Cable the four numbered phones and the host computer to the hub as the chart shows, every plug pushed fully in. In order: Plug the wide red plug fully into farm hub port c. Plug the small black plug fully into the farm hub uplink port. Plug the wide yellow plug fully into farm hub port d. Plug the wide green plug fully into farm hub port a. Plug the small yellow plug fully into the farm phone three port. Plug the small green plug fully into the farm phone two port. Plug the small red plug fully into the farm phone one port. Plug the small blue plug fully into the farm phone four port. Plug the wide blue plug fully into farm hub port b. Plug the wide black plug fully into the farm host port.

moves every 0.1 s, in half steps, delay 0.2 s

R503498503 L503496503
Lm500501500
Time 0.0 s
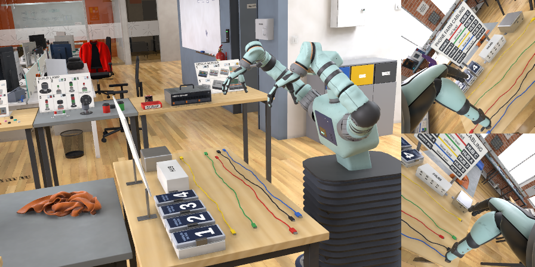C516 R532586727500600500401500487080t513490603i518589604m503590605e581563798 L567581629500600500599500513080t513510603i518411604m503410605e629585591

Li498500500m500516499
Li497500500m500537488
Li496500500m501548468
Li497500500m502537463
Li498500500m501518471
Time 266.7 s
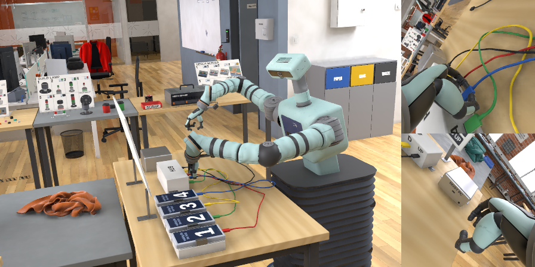C516 R482638754500600500404500473014t514521590i514558591m506536562e549594821 L479662658496600492523493403005t515473590i515449592m505462553e550622608

hold
L500498497500498503500
L500498497501496504500
L500496497501496504500
L500496497501496504500
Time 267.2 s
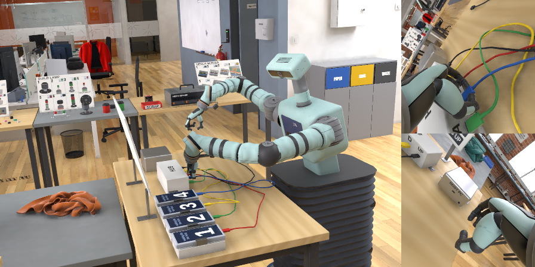C516 R482638754500600500404500473014t514521590i514558591m506536562e549594821 L478662657495600492524493403005t515473590i515449592m505462553e550622608

L499498499
L499498499
L499496499
L497496497
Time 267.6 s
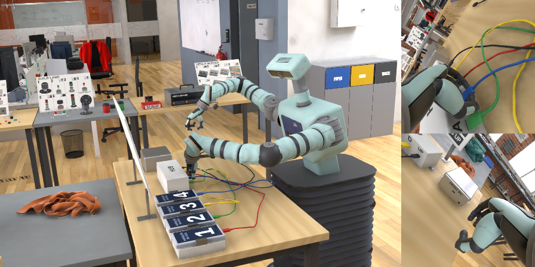C516 R482638754500600500404500473014t514521590i514558591m506536562e549594821 L478662657492599492526495404005t515473590i515449592m505462553e551622607

hold
L499496496
hold
hold
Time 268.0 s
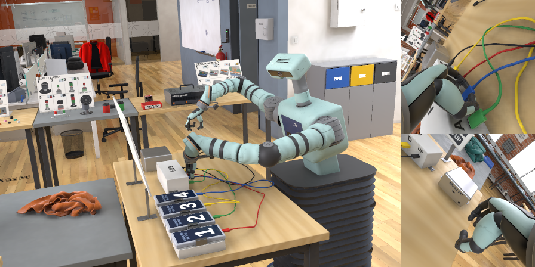C516 R482638754500600500404500473014t514521590i514558591m506536562e549594821 L477662657492599493526495404005t515473590i515449592m505462553e550622608

L499498499t502483491i504518488
L497498497t502482490i504519487
L496498496t502481490
L495498494
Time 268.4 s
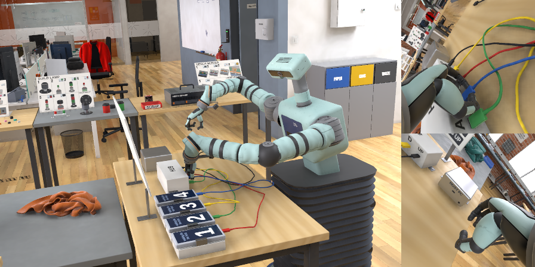C516 R482638754500600500404500473014t514521590i514558591m506536562e548594821 L476662657492599492526495404005t516473590i515449592m505462553e550622609

L493498493
L493500493500498500500
L493500493
hold
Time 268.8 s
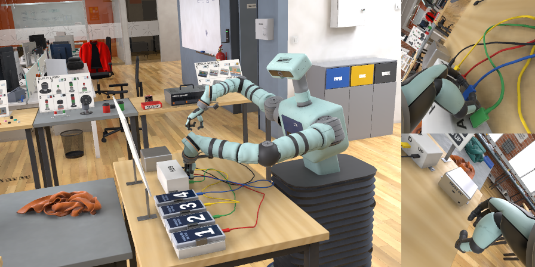C516 R482638754500600500404500473014t514521590i514558591m506536562e548594821 L476662657492599493526495404004t517473591i515449592m505462553e550622610

hold
L496500493503498500500
L498500491507498502500
L496500490508498503500t499483490i504519486
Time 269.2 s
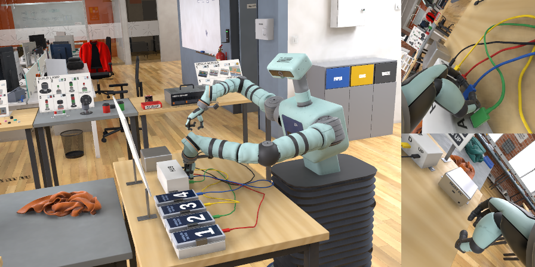C516 R482637754500600500404500473014t514521590i514558591m506536562e548594821 L475662657492599493526495404003t518472590i515449592m505462553e549622610

L496500490508498503500
L495500491
L493500490501500499500
L491500490
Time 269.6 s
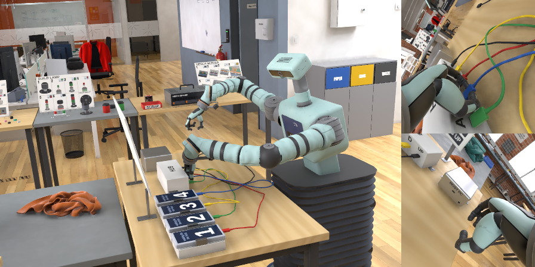C516 R482638754500600499404500473014t514521590i514558591m506536562e548594821 L475662657490599499526501404003t518471590i515449592m505462553e551624608

Lt498484492
L493500490t499483490i504519487
hold
hold
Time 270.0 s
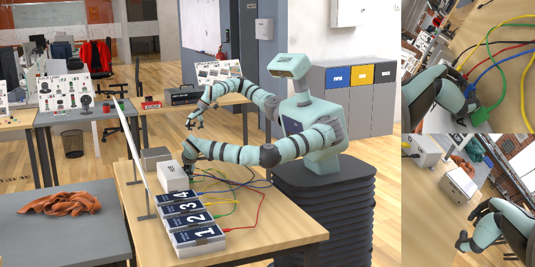C516 R482638754500600499404500473014t514521590i514558591m506536562e548594821 L475662657490600499526502403003t519471590i515449592m505462553e550624609

L498500489496502498500
L501502489493508498500
L501502489493510498500
L499502487493508498500
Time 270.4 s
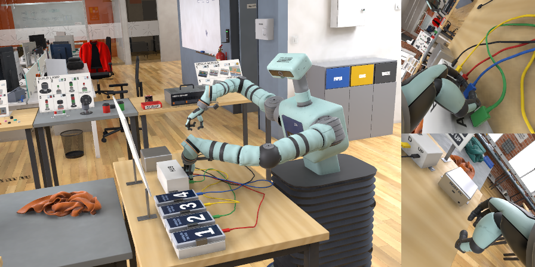C516 R482638754500600499404500473014t514521590i514558591m506536562e548594821 L475662657490600499525501403003t519471590i515449592m505462553e550624609

hold
L496502487
L495502486
L494502484
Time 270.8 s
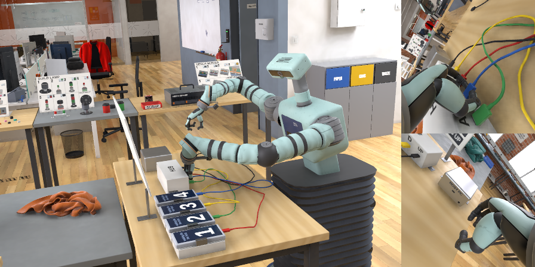C516 R482638754500600499404500473014t514521590i514558591m506536562e548594821 L475662656491599496519498402002t519470590i515448592m505462553e549623611

L491502484
hold
L494502487
hold
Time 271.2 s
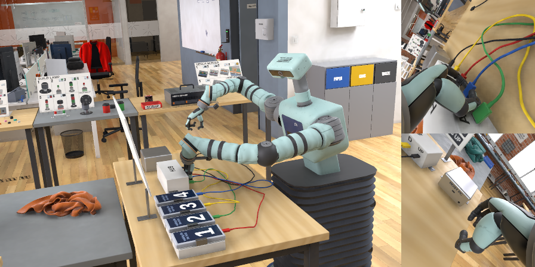C516 R482637754500600499404500473014t514521590i514558591m506536562e548594821 L474662656491599495518497402001t520469589i515448592m505462553e548623612

hold
L496500493499494487500t498492496i502511495
L499498499500492479500t500500501i500501500
L500498500497492484500t500501500i500499500
L500498500495492494500t500501499i500498500
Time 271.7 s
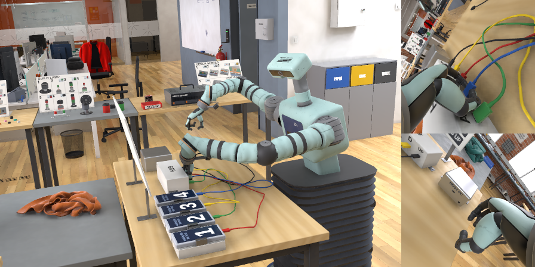C516 R482637754500600500404500473014t514521590i514558591m506536562e548594821 L474662656494600495520496402001t520469589i515448592m505462553e548623614

L501500501496492498500t500501499i500498500
L503500500497492497500t500501499
L501500499497494497500i499497500
L500500500t500500499
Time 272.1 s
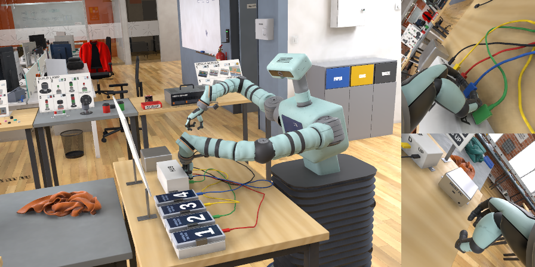C516 R482638754500600500404500473014t514521590i514558591m506536562e548594821 L475662656501600492524492403005t521473590i515447592m505462553e547621616

Li499496500
Li499496501
Li499495501
L501496501501498499500
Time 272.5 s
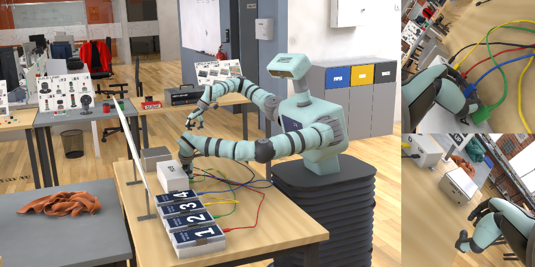C516 R482638754500600500404500473014t514521590i514558591m506536562e548594821 L475662656502600492526491404006t521474589i515447591m505462553e547621615

L503494500503498500500i499495502
L503494500503498500500i499495502
L504492502503500500500
L505492503503500500500
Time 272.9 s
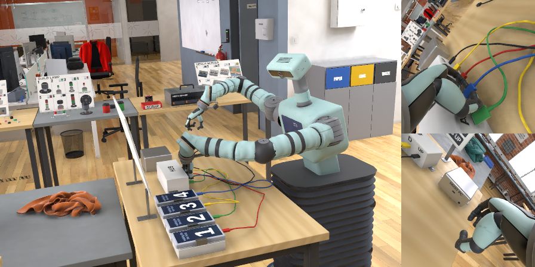C516 R482638754500600500404500473014t514521590i514558591m506536562e548594821 L475662656501600493527493404007t521474589i515446591m505462553e547621614

L507496502
L511498503
L517498504
L521498503i499500500
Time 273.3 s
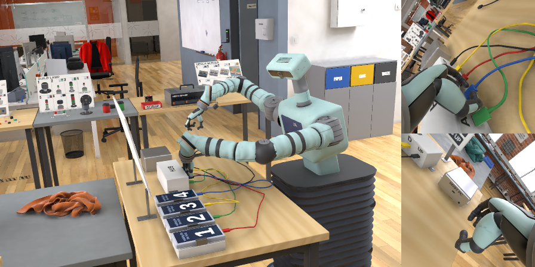C516 R482638754500600500404500473014t514521590i514558591m506536562e549594821 L475661656501600494527494404008t521473589i514442593m505462553e548621613

L521500503t494501501i500503499m500501510
L517502501i501504498m500501509e505498490
L511502501t495497500i501507497m500500506
L507504499t498502501i500501500m500500503
